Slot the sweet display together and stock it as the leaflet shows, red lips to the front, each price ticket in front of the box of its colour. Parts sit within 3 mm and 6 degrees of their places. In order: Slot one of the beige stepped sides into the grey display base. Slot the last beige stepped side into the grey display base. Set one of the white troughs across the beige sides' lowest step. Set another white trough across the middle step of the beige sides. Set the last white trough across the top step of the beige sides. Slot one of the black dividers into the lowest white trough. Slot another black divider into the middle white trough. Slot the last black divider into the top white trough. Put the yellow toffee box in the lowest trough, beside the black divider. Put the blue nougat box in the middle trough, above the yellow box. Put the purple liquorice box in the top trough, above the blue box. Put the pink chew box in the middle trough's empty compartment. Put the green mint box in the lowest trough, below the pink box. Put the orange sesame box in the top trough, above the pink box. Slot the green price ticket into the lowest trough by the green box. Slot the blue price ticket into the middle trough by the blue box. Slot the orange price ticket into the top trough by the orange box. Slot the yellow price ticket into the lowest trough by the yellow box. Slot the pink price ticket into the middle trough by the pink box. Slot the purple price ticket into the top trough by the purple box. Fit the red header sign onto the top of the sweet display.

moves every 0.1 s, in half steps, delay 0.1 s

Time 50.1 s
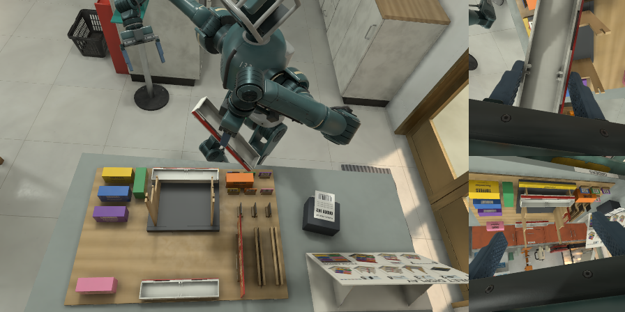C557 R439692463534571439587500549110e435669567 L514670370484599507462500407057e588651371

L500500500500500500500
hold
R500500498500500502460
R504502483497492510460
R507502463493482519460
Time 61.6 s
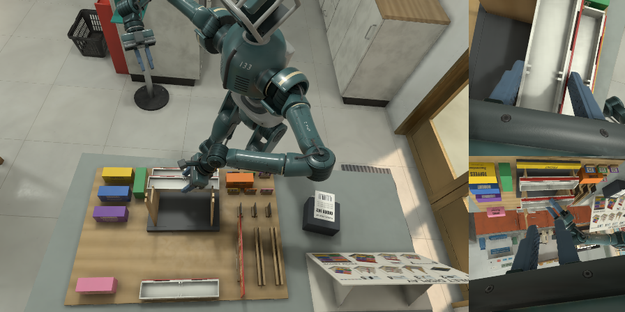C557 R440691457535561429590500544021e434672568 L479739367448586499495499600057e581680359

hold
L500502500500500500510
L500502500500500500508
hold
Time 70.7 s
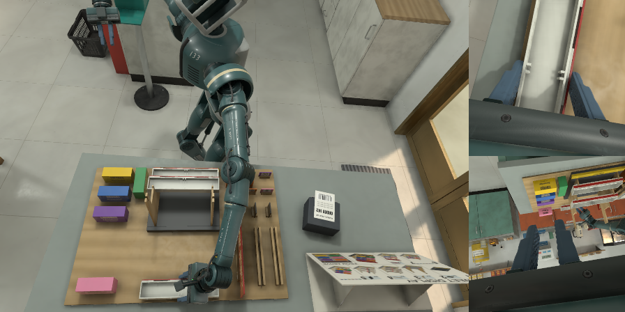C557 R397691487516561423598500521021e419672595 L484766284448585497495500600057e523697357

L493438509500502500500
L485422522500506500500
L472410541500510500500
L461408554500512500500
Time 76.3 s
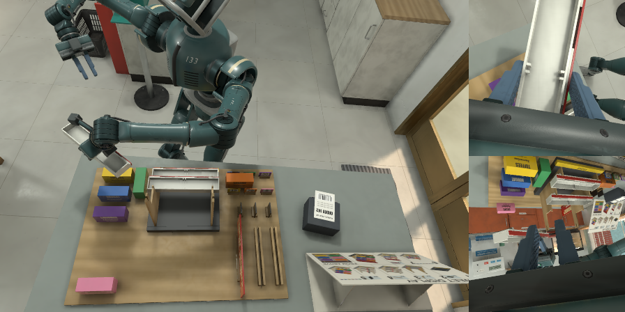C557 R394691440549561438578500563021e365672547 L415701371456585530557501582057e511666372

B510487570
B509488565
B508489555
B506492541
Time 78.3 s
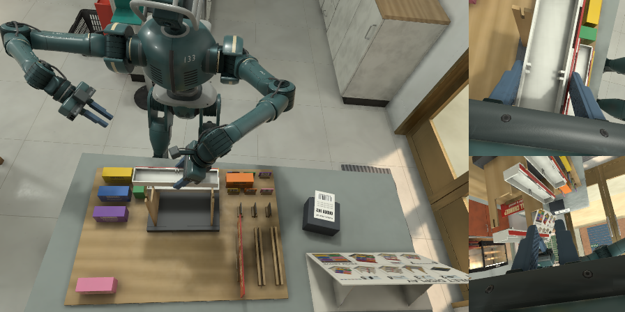C557 R420691394576561480525500597021e332672462 L478701352448585498496501600057e553666410

hold
L508504501500498500500
L515512504500496500500
L514532502
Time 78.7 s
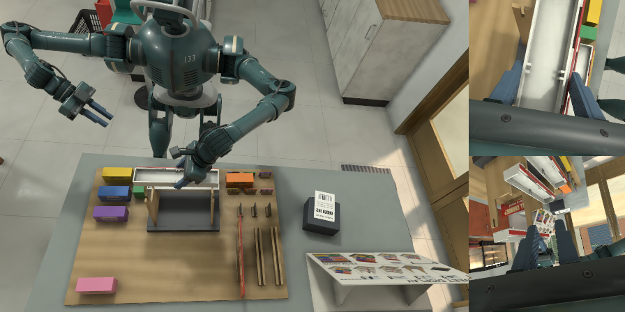C557 R419691394576561480525500597021e332672462 L479702352448585497496501600057e554666411

L508552501
L504568499
L502572500
L500566500
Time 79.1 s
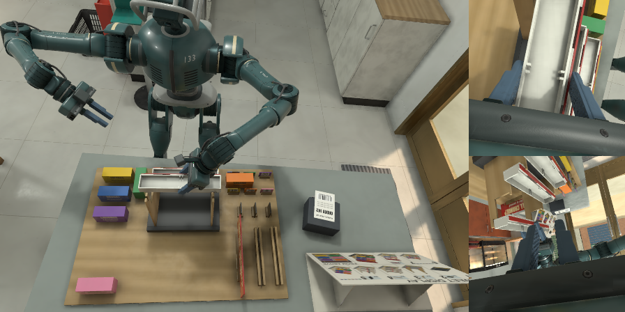C557 R420691394576561480525500597021e332672462 L480713352448585497495500600057e557670411

L500556500
L500542500
L502532500
L502518500
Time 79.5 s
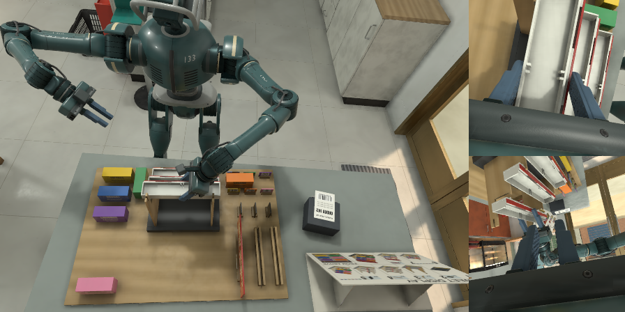C557 R420691394576561480525500597021e332672462 L480724352448585497495500600057e558676410

L500506500
hold
L498498500500498500500
hold
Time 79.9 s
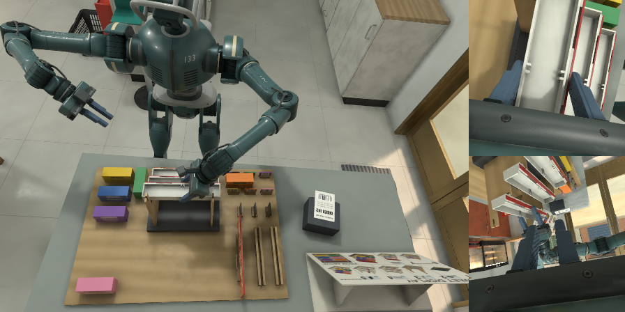C557 R420691394576561480525500597021e332672462 L480726352448585497495501600057e559677410

hold
L501500494
L502502488500502502500
L501504492
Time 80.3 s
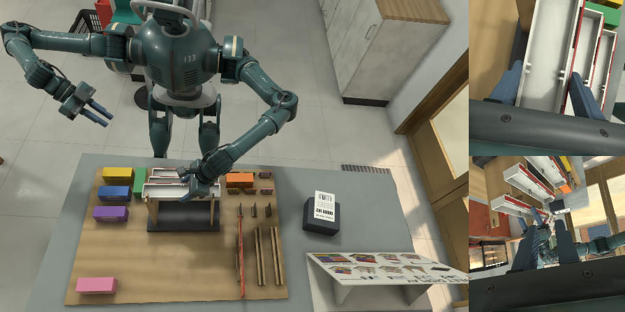C557 R420691394576561480525500597021e332672462 L480726351448585496494501600057e559677410

L499504496
L500504500
L500504500
L500506500
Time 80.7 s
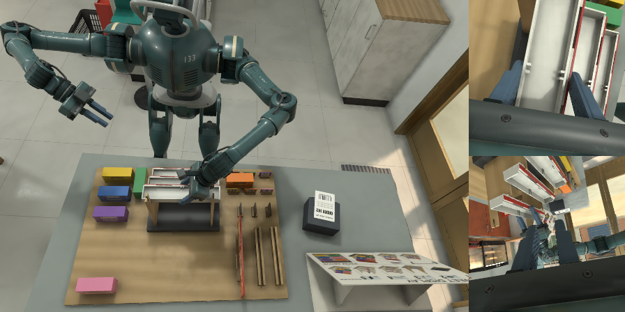C557 R420691394576561480525500597021e332672462 L480727351447585497495500600057e558678409

L500508500
L500512500
L500512500e500494502
L500512500e502500502
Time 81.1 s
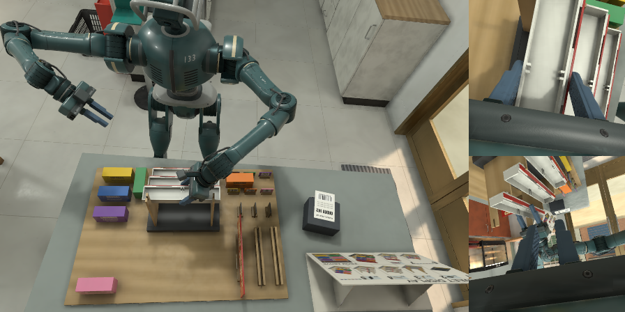C557 R420691394576561480525500597021e332672462 L480728350448585497495501600058e558678409

hold
hold
L500496500
L500486500
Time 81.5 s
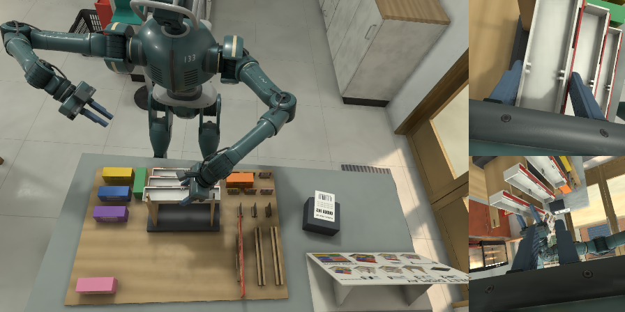C557 R420691394576561480525500597021e332672462 L481729351448585497495500600057e557678409

L500478498
L500480500
L500488500
hold
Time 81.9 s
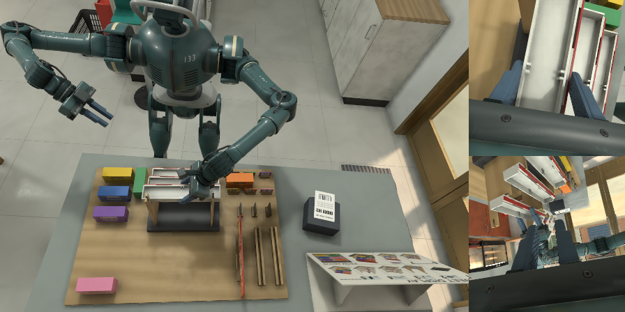C557 R420691394576561480525500597021e332672462 L480725350447585497495500600057e558677410

L500498500
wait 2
L499500506
L499500510498500502500
L499504508
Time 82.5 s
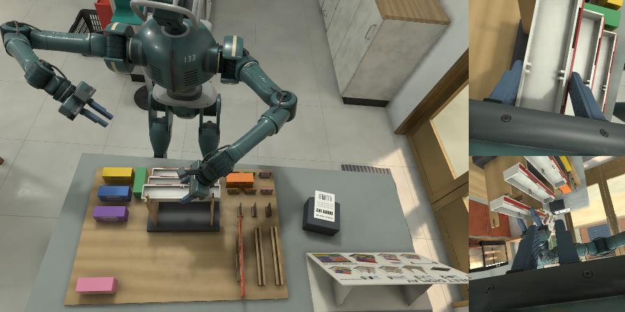C557 R420691394576561480525500597021e332672462 L480725351447585497495500600057e558676410

L500506502500500502500
L500506500
hold
hold
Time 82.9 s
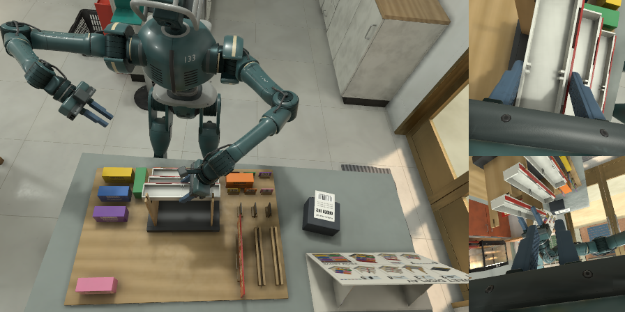C557 R420691394576561480525500597021e332672462 L480726352446584497495501600057e559677410

L499502496
L499504492
L499506492
L499506496
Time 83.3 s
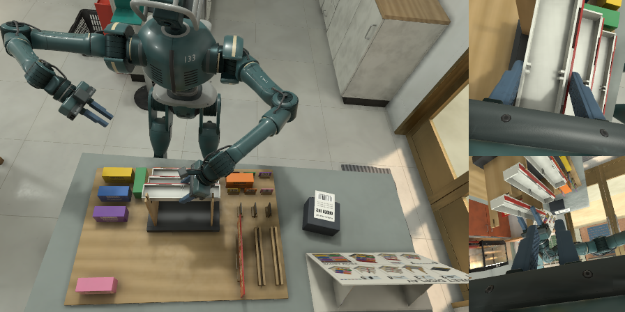C557 R420691394576561480525500597021e332672462 L480726351446584497495500600057e559678410

L502508500
L502510502
L500510500
L500510500
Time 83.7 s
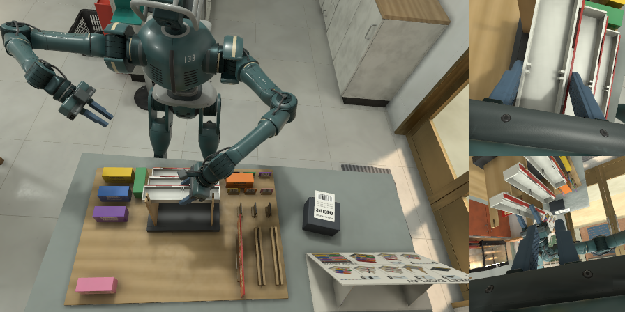C557 R420691394576561480525500597021e332672462 L480728351446584497495501600057e558678410

L500508500
hold
hold
L500502500500500500510
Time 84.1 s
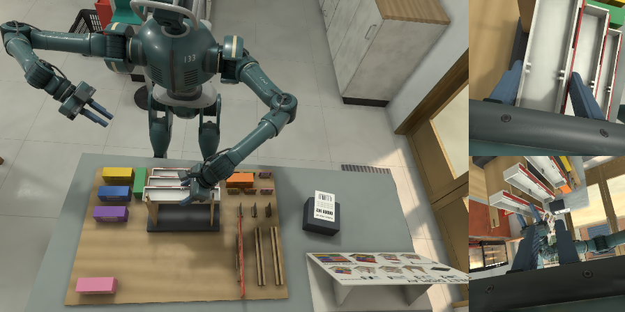C557 R420691394576561480525500597021e332672462 L480729351445584497495500600057e558679410

L500502500500500500508
hold
hold
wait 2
L500496500
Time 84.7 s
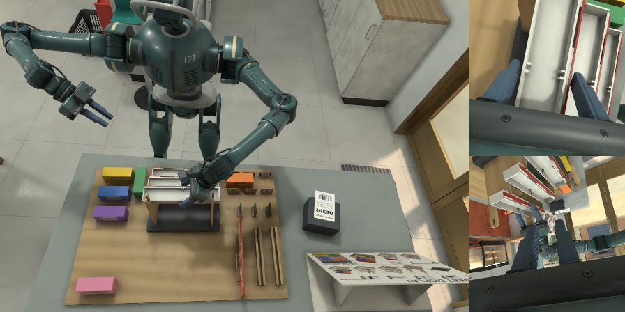C557 R420691394576561480525500597021e332672462 L480730351446584497495500600065e558679410

L500476500
L502450500
L506426501495504497500
L516416502489512494500
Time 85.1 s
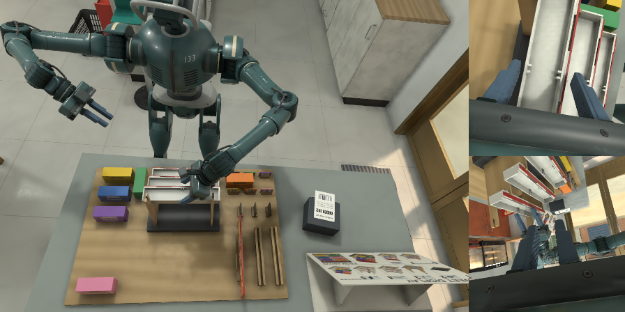C557 R420691394576561480525500597021e332672462 L481723351446584497495501600065e559677410

L535426503480526487500e506458515
L553446502471538480460
L561464503466544477460
L563474503468546474460
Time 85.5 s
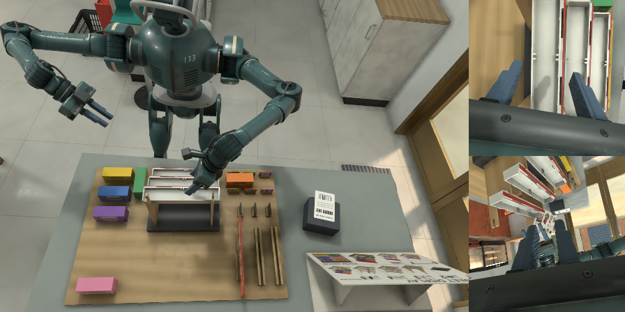C557 R420691394576561480525500597021e332672462 L489709351454589492517517597057e560669413

L563476503470546474467
L563478503472548474500
L563488503474548471500
L563500503478548471500
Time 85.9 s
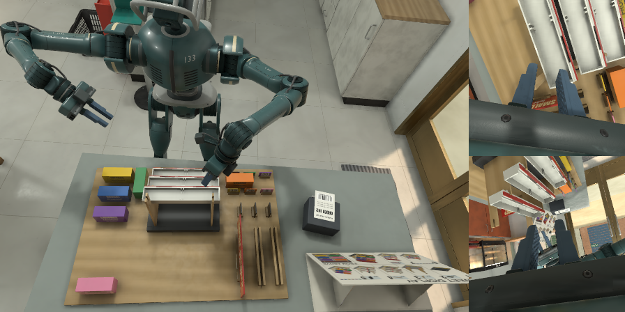C557 R420691394576561480525500597021e332672462 L502704352468594486553530580021e565667417

L563514503480550471500e523496521
L563528503482550470500
L563552503481550468500
L561578503483548468500
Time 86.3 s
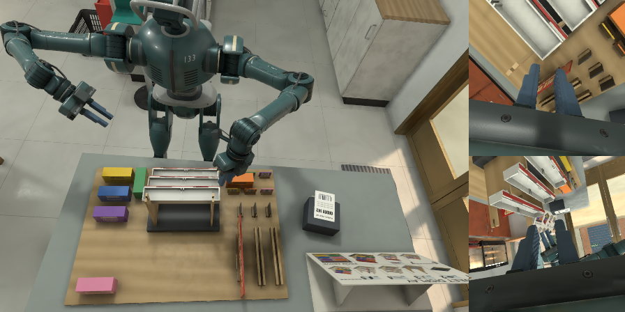C557 R420691394576561480525500597021e332672462 L516708353483597481582525551020e570666421

L555598502488542471500
L547604501493536477500
L537608503495530480500
L531606502496524484500e513530506
